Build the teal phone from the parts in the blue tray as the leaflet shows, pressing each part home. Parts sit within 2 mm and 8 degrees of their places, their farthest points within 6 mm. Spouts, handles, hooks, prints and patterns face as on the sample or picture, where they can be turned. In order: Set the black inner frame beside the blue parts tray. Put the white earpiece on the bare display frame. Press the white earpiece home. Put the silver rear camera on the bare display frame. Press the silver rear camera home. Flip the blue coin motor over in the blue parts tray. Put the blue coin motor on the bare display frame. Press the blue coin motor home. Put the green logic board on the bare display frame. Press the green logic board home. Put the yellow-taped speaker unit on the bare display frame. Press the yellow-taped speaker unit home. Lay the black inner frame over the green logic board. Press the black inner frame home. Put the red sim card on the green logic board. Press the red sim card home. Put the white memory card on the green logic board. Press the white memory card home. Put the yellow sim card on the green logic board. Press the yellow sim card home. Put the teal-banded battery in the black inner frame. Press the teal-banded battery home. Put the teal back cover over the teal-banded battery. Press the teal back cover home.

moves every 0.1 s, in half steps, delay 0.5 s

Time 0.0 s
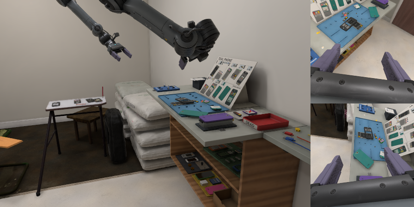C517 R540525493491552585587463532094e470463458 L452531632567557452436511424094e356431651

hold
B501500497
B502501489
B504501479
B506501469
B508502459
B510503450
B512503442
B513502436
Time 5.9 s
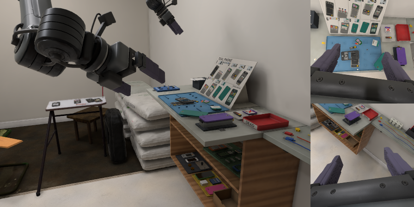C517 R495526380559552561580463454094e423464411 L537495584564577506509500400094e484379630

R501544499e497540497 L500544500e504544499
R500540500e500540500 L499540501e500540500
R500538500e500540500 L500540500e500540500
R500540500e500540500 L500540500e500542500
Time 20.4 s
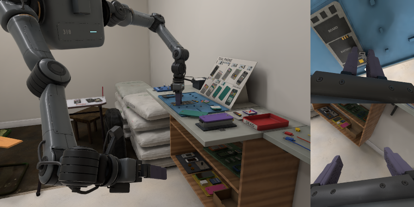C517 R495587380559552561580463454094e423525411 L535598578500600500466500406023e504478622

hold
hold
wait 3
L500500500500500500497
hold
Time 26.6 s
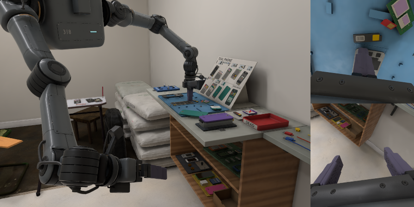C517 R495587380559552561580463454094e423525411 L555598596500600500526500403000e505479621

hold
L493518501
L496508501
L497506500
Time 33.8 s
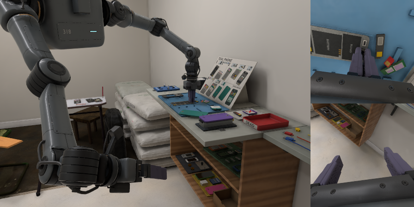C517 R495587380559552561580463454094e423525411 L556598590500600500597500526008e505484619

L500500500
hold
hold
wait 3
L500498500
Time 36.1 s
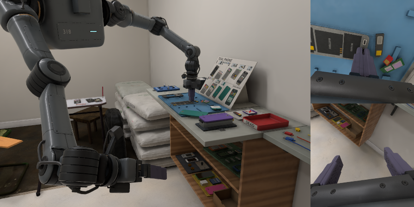C517 R495587380559552561580463454094e423525411 L556596590500600500597500526000e505482620

L494522500
L492526500
L492528500
L492530500
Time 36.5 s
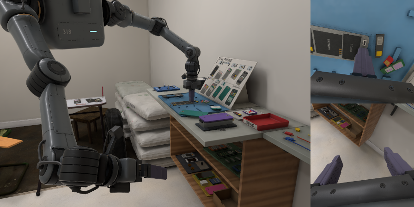C517 R495587380559552561580463454094e423525411 L556597590500600500597500526000e505483620

hold
L492528500
L494518500
L497508500
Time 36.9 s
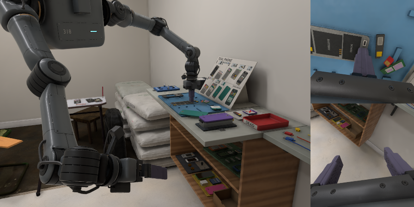C517 R495587380560552561580463454094e423525411 L556597590500600500597500526000e505483620

L499506499
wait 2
L499498499499500499520
L497490500500504500500
L489476497500524500500
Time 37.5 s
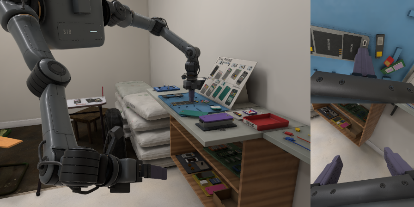C517 R495587380559552561580463454094e423525411 L556597590500600500597500526000e505483620

L478468491500544497500
L461472488502560496500
L448480480502570496500
L443486477503574494500
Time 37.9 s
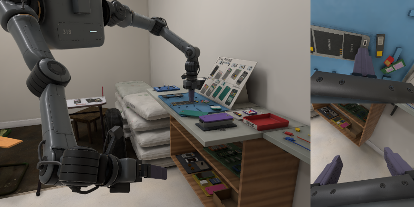C517 R495587380559552561580463454094e423525411 L556596590500600500597500525000e505482620

L441492479507576493500
L441496479507574493500
L440502477509574492500
L443506477510574490500
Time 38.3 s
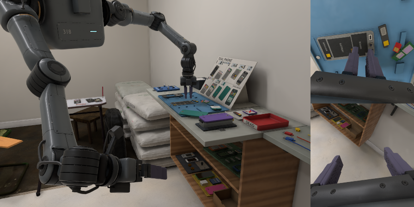C517 R495587380559552561580463454094e423525411 L548590587503600501598497482020e503472623

L444510479512572492500
L454516483513564493500
L465520486510552493500
L482514492504530496500
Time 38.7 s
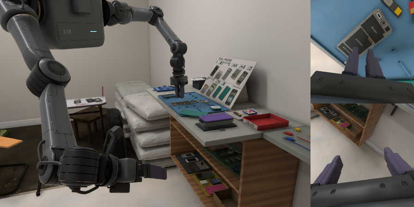C517 R495587380559552561580463454094e423525411 L534589582510599503571495430020e502466625

L496506498
hold
hold
hold
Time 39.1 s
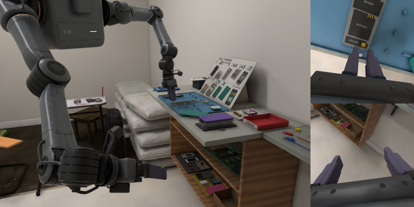C517 R495587380559552561580463454094e423525411 L525592578517598505534499406020e501466625

L503510500502500496496
L504518502503500494500
L503520500502500496500
L503516500
L501514501
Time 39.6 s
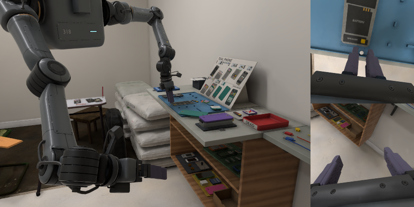C517 R495587380559552561580463454094e423525411 L523593577519598505526500403020e502468625

L501512501
hold
hold
hold
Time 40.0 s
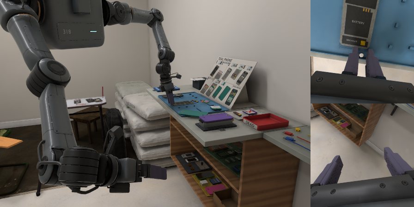C517 R495587380559552561580463454094e423525411 L524597578522597506526500403016e502472624

L501500499500500500493
hold
L500500500
hold
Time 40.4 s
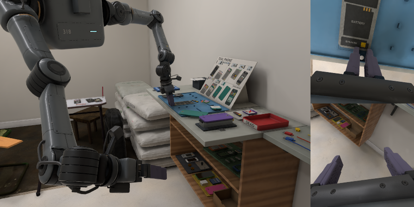C517 R495587380559552561580463454094e423525411 L524598578522597506526500403016e502473624

hold
L500500500500500500497
hold
hold
hold
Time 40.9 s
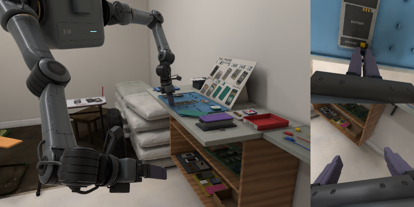C517 R495587380559552561580463454094e423525411 L525598578522597506526500403010e502473624

hold
L500496500
L500490500501500499500
L503484494505500487500
L507482490506500475500
L510484482508500462500
L515484475511500454500
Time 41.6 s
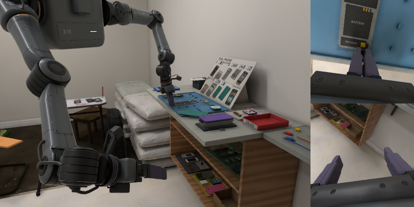C517 R495587380559552561580463454094e423525411 L525598578522597506526500403009e502473624

L512488480509500463500
L506494489506500478500
L507496490503500483500
L506498492503500486500
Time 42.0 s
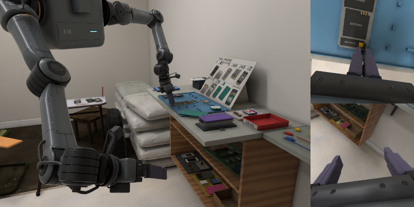C517 R495587380559552561580463454094e423525411 L525595577531595509526500403009e502472624

L507498487503500486500
L509496492503500486500
L510496493502500484500
L510496493503500483500
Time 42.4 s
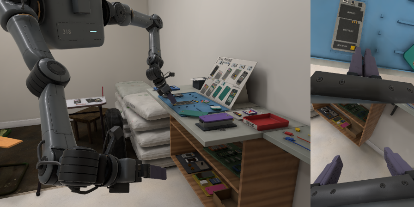C517 R495587380559552561580463454094e423525411 L528593572556582515526500403009e500481624

L507500487503502486500
L506502486503502489500e478564485
L509498497503500489500e460558496
L500502489500500492500e443560501
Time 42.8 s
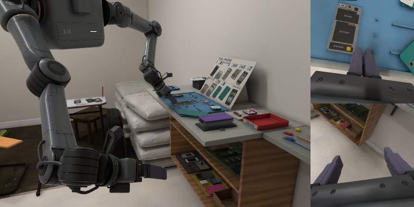C517 R495587380559552561580463454094e423525411 L529592570562576517526500403009e499489624

L498506463496504493500e414570505
L501504475500502492500e381572508
L507496521507496490500e370552514
L508494534509496489500e405530508
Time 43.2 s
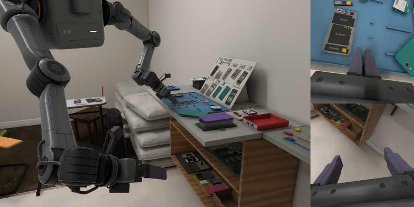C517 R495587380559552561580463454094e423525411 L530592568570569518525499403009e493507619

L507496516505500487500e453522495
L507496496502500490500e478522488
L503500492503500492500e482520487
L503500494502500490500e482518487
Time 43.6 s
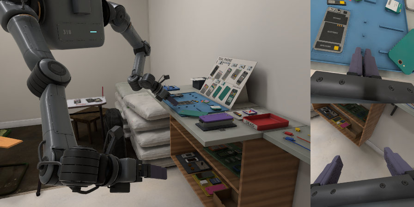C517 R495587380559552561580463454094e423525411 L530593563574566517524498403009e477519620

L503500494502500490500
L503500492503500486500e474524481
L505502487506500472500e444544459
L502506484511500459500e431556442
